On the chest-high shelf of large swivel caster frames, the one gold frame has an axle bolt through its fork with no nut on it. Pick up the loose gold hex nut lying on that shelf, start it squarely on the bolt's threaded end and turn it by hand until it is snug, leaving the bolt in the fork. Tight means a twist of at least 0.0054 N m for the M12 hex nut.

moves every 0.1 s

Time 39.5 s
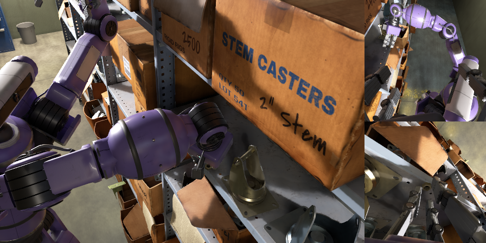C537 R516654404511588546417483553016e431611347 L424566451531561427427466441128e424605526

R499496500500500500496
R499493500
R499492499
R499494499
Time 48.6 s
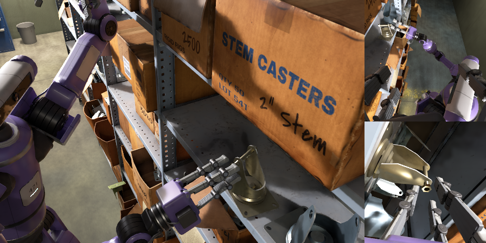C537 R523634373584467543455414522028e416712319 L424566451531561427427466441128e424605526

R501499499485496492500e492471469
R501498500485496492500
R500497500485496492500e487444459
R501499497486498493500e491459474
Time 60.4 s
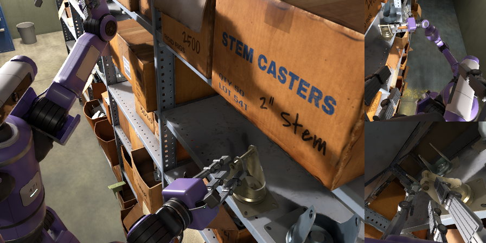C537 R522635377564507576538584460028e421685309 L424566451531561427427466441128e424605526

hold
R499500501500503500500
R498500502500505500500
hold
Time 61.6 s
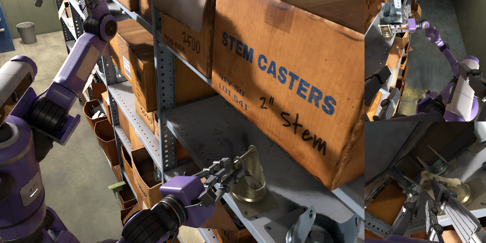C537 R521635377568507573536584459016e420685308 L424566451531561427427466441128e424605526

hold
R500500500503500503500
R500498501518500517496
R499496501533500532500
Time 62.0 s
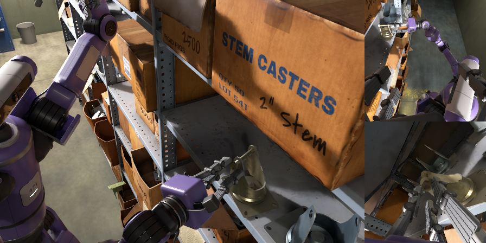C537 R521634377567506574526592469016e420685308 L424566451531561427427466441128e424605526

R500495500540501538500
R501495500541503540500
R501496499541503541500e495498495
R502496498541503541500e495495493
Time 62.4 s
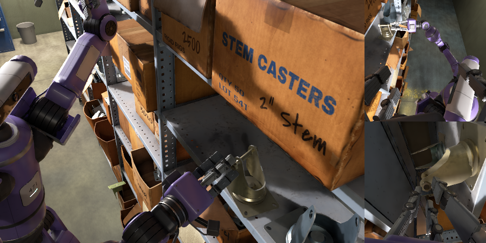C537 R521631377568499573461584538016e419686307 L424566451531561427427466441128e424605526

R503497497540503541500e496493493
R504498496540503542500
R504500496540502542500
R505501496539501542500
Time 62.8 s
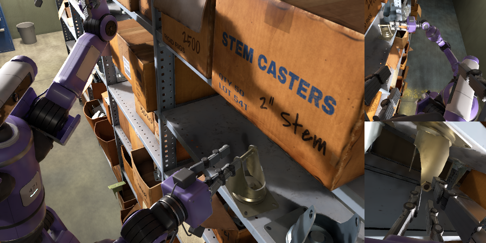C537 R523630376572498570431511571016e418683305 L424566451531561427427466441128e424605526

R505503495540500541500e498491496
R505504495540500541500
R504505495541500541500
R503507496541500540500
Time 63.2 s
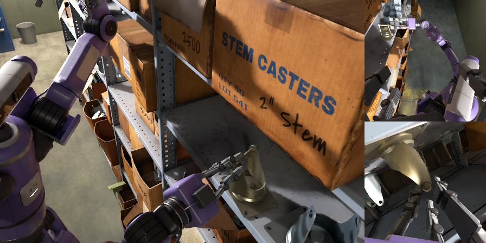C537 R525631374572499570450429550016e418680304 L424566451531561427427466441128e424605526

R502508497541501540500e494496494
R501508497541501540500e492492492
R500508498541502540500
R499508499541503540500
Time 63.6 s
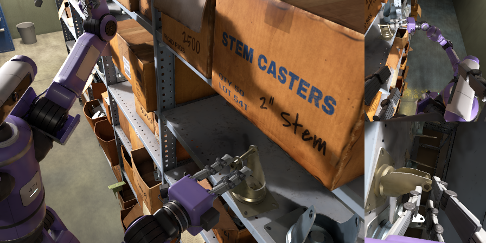C537 R526634373574498567506401491016e415678301 L424566451531561427427466441128e424605526

R498507501540503539500
R497506501539503539500
R496505502539502540500e495482493
R496504503539501541500e497484495
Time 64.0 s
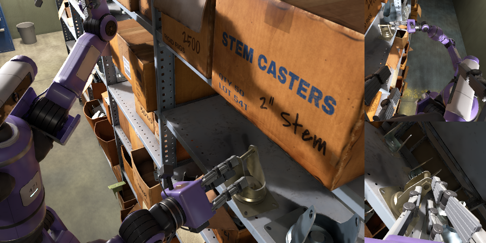C537 R525636374576504564555443438016e412672298 L424566451531561427427466441128e424605526

R496503504540500541500e499489498
R496502504539500539500e499492499
R497501502525500525500e499496500
hold
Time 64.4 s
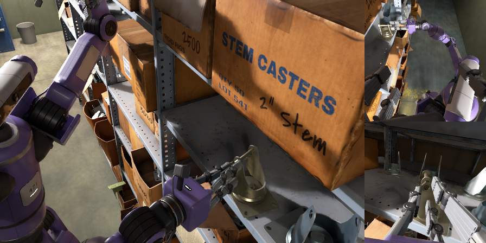C537 R523636376573509567567505426016e412668297 L424566451531561427427466441128e424605526

R500501500501500501500
hold
R500501499500500500512
hold
hold
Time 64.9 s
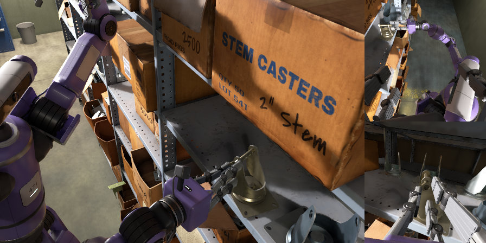C537 R523636376573508568567505426016e411669298 L424566451531561427427466441128e424605526

hold
hold
hold
R500499500498500498500
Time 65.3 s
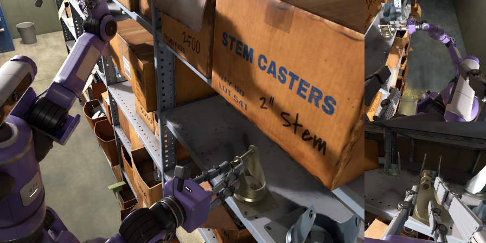C537 R523637375573508567567505426028e411669297 L424566451531561427427466441128e424605526

R501499499484500485500
R503499497468500469500
R504499497461499462500e501508501
R504498497461499461500e501509501
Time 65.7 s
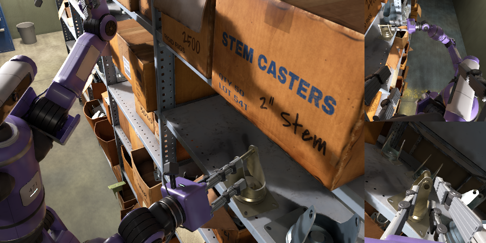C537 R524636374576506565559451436028e412671298 L424566451531561427427466441128e424605526

R504496497461498461500e503512503
R503495498461497461500e505515506
R502495498461497461500e506515508
R502494499460497461500e507513508
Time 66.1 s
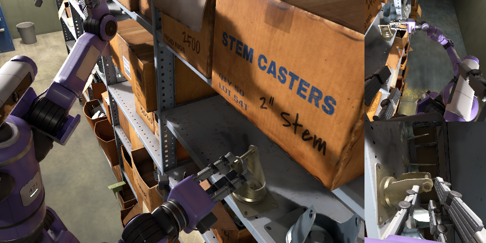C537 R525634373575499566513402484028e414677300 L424566451531561427427466441128e424605526

R501494500459498462500
R500495501459498462500
R498494503459498461500
R497495503459500461500
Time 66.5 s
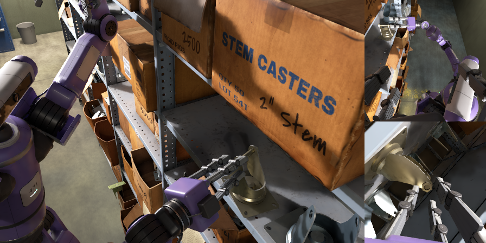C537 R525631374572499570456421544028e417680304 L424566451531561427427466441128e424605526

R497496503459500461500e502500502
R496497504459500461500e501500501
R496499504460500460500e501504502
R496501505461500460500e501507503
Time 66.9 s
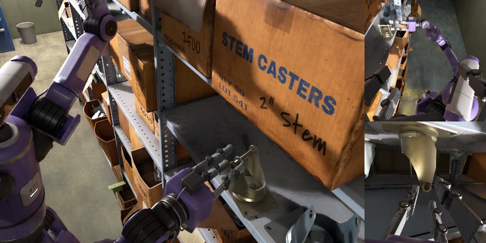C537 R524630376571500570430497571028e418681305 L424566451531561427427466441128e424605526

R496502505461499460500e501508503
R496503504461498460500e502509504
R497504503461498460500e503509505
R498504502460497459500e503507505
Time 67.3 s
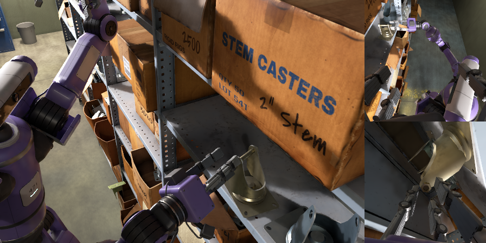C537 R522631377569499572447567552028e419685306 L424566451531561427427466441128e424605526

R498505501460497460500e503504505
R499505500460497461500e503501504
R500506501459497461500e503499503
R501506500460498462500e502498501
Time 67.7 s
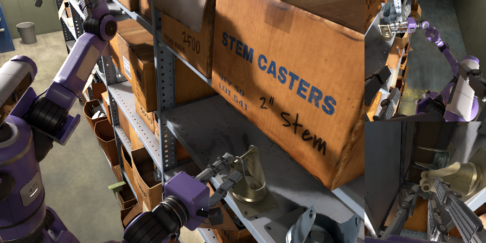C537 R521634378566504575508599488028e420686308 L424566451531561427427466441128e424605526

R501503499473500475500
R500501499490500490500
hold
hold
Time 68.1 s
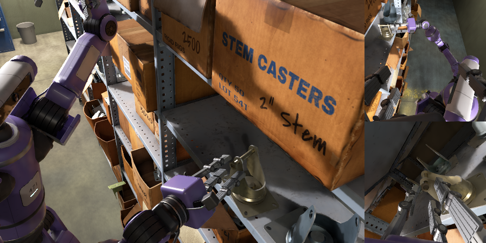C537 R521635377567506574530589465028e420685308 L424566451531561427427466441128e424605526

R500500500500500501485
hold
hold
hold
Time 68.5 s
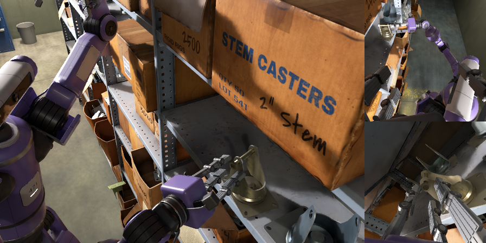C537 R521635377567507574530589465028e420685308 L424566451531561427427466441128e424605526

hold
hold
R500500500502500501500
R500498501515501513496
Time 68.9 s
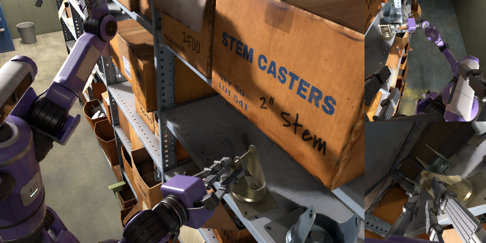C537 R521635377567507574529589466016e420685308 L424566451531561427427466441128e424605526

R500496502532502529500
R500495501540503538500
R500495500542504540500
R501495498542504540500e495497494
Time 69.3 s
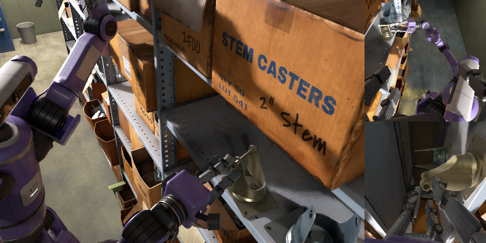C537 R521632378569500573478595521016e420687308 L424566451531561427427466441128e424605526

R502496497541503540500e496494494
R503497497541502541500e498493495
R504498496541502541500
R505500496541501541500
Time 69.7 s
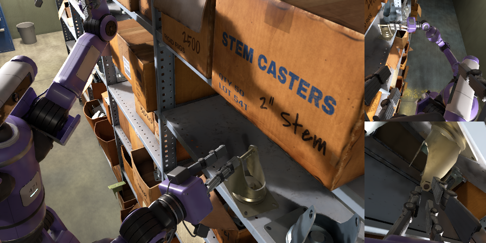C537 R522630377572498570439547564016e419684306 L424566451531561427427466441128e424605526

R505501495541501542500
R505503495541500541500
R504505496541500540500e498496498
R504506496542500540500e497497497
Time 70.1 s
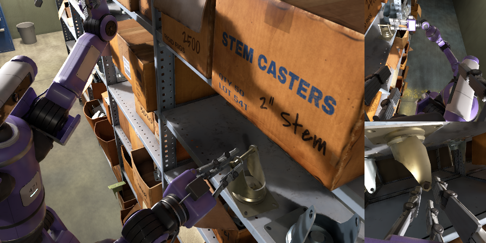C537 R525630375573498568440450563016e418683305 L424566451531561427427466441128e424605526

R503507496542500540500
R502508497542501540500
R501509498542501539500
R500508499542502538500
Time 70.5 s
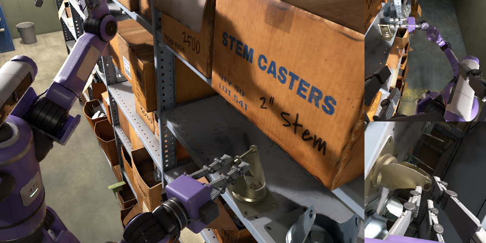C537 R526633374575498567488401510016e417683304 L424566451531561427427466441128e424605526

R499508500540503538500
R499506500527502527500
R499503499511500511500
hold
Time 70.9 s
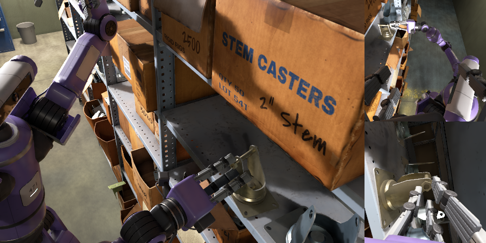C537 R525635374577500564525408469016e416683303 L424566451531561427427466441128e424605526

hold
R499501500499500500512
hold
hold
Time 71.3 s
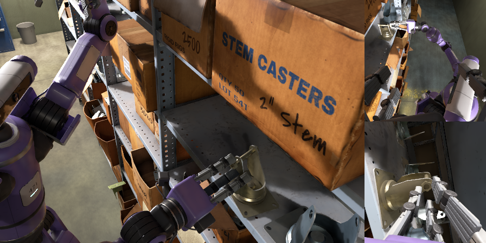C537 R525635374577500564526409469016e416683303 L424566451531561427427466441128e424605526

hold
hold
R500500499
hold
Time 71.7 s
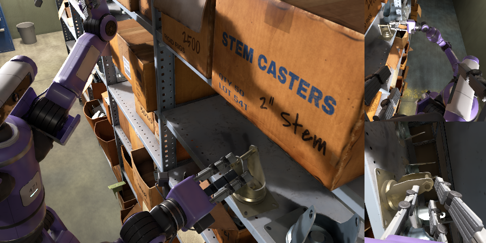C537 R525635374577500564526408469028e416683303 L424566451531561427427466441128e424605526

R501498500488499489500e500497499
R501495500471498474500
R501494499462498465500
R500494500460498464500
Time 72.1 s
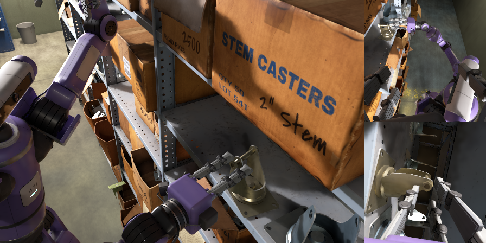C537 R526633374575499566493400505028e417683304 L424566451531561427427466441128e424605526

R499495502459498464500
R498493503459499463500
R498495504460500464500
R497496504460500464500
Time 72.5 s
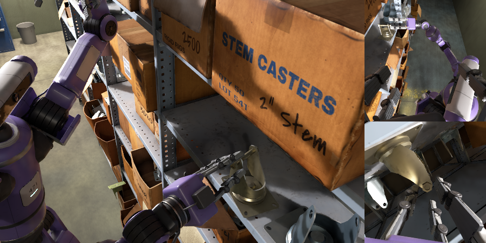C537 R525631375573500568446440558028e419682305 L424566451531561427427466441128e424605526

R496498504461500463500e500499500
R496499504461500462500e499501499
R496501504461499462500e500504501
R496502504462499462500e500506502
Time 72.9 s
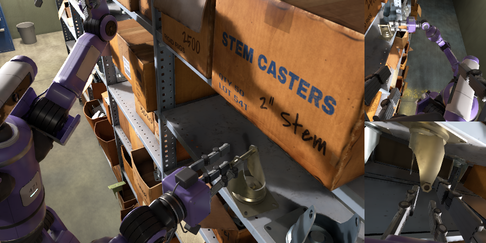C537 R523630377572499569432519571028e418683305 L424566451531561427427466441128e424605526

R497502504462498462500
R497504503461498462500
R498505502461498462500
R498505502461497463500
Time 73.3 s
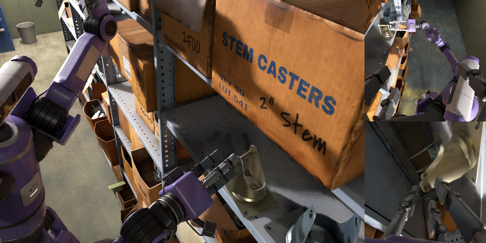C537 R522632378570499572464586536028e419686307 L424566451531561427427466441128e424605526

R499505501461497463500
R500505500460497463500
R501506499460498464500
R501505499461499464500e499495497
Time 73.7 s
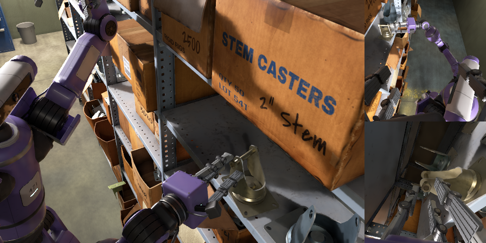C537 R521634378568505573518596477028e420686308 L424566451531561427427466441128e424605526

R501504499473500474500
R500501499489500489500
hold
hold
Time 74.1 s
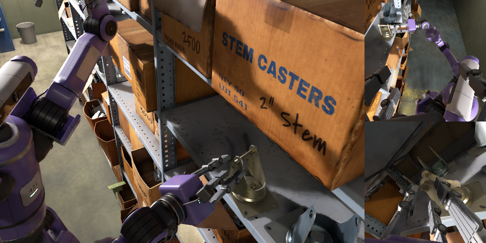C537 R522635378569507572539580455028e420685307 L424566451531561427427466441128e424605526

R500500501500500501485
hold
R500500500
hold
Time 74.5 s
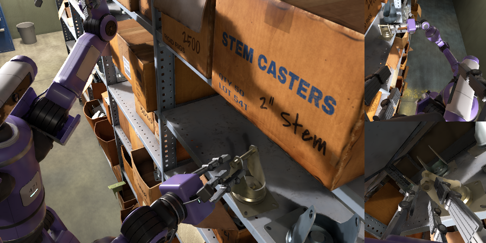C537 R522635378569508572538580454024e420684307 L424566451531561427427466441128e424605526

hold
hold
R500500500501500500500
R500499500513501511496
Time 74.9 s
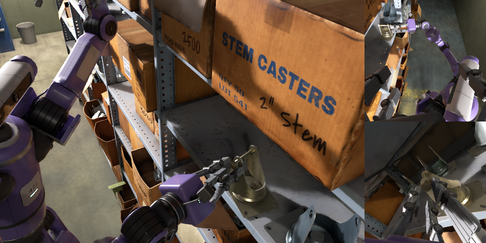C537 R522635378569507572538581455016e420685307 L424566451531561427427466441128e424605526

R499497501529502526500
R499496501538503534500
R500496501540504536500
R501496500540503536500
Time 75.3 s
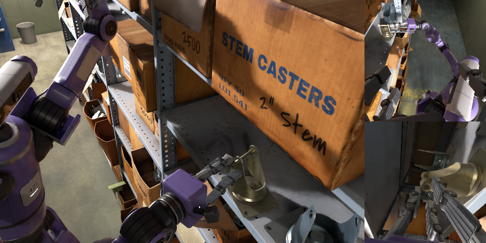C537 R521633378570502571493600504016e420686308 L424566451531561427427466441128e424605526

R501496499540503536500e497500497
R502497498540503537500e497498496
R503497497540503537500
R503498497539502537500
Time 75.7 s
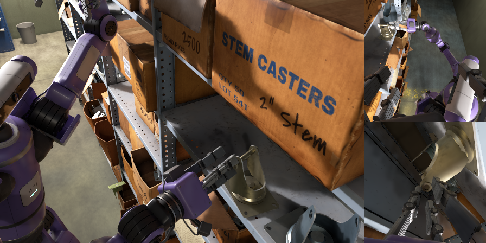C537 R522631378573498568447561559016e419686307 L424566451531561427427466441128e424605526

R504499496539501537500
R504501496540501538500
R504502495540501538500
R504503495540500537500
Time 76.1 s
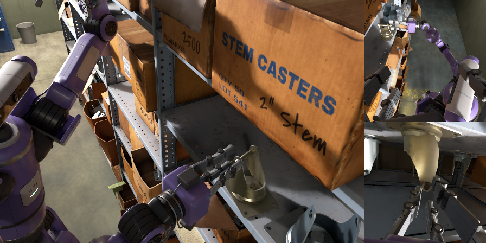C537 R524630376575499566435482574016e420686308 L424566451531561427427466441128e424605526

R504505495540500536500
R503506496540500536500
R502507497540501536500e498505501
R501507498541501535500e498506500
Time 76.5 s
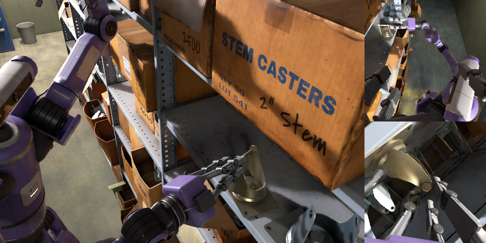C537 R525632374576499565465415539016e421689310 L424566451531561427427466441128e424605526

R501508498541502535500e498508502
R500508499541502535500e500509503
R499508500540502536500e500507504
R498507501540503537500
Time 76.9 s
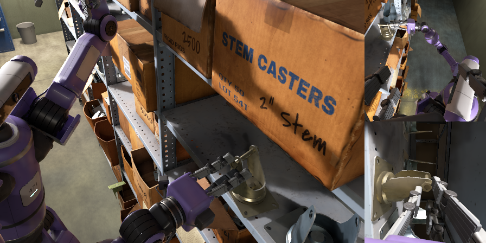C537 R526634374578498563510402485016e420692311 L424566451531561427427466441128e424605526

R497506502540503537500
R497505503540502536500
R496504504539501536500
R497503502528500525500
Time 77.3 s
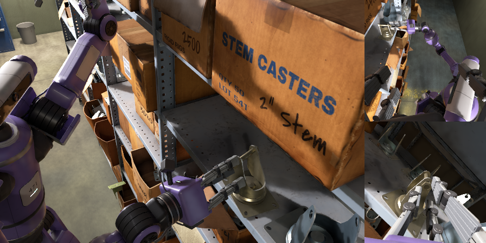C537 R524636375579506561557456430016e423695315 L424566451531561427427466441128e424605526

R499502501511500510500
hold
hold
R500501500500499500512
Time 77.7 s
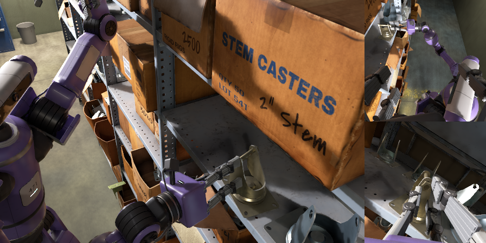C537 R524636376579506561560468426016e423695316 L424566451531561427427466441128e424605526

hold
hold
R500501500499500500500
hold
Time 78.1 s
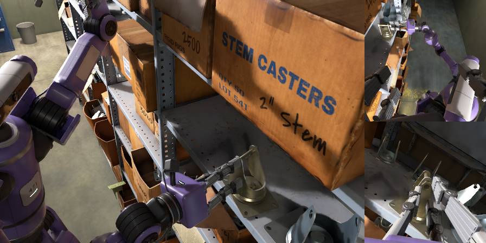C537 R524637376578507562560469427023e423695316 L424566451531561427427466441128e424605526

hold
R499499500499500499500
R501499499487500488500
R503498497470500473500
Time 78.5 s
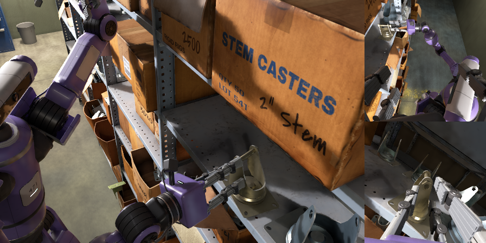C537 R524636376579506561558458430028e423695315 L424566451531561427427466441128e424605526

R503497496461499465500
R503496497458497463500
R503495498458497462500
R501494499458497462500
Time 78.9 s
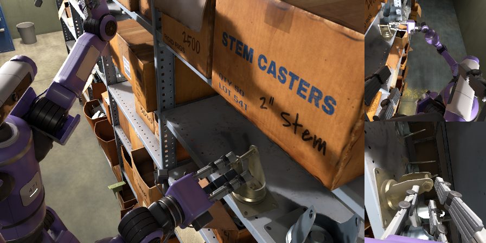C537 R525634374578500562518404477028e421693312 L424566451531561427427466441128e424605526

R501494499457497464500
R500493501456498464500
R499494502456499464500
R498495502457499464500
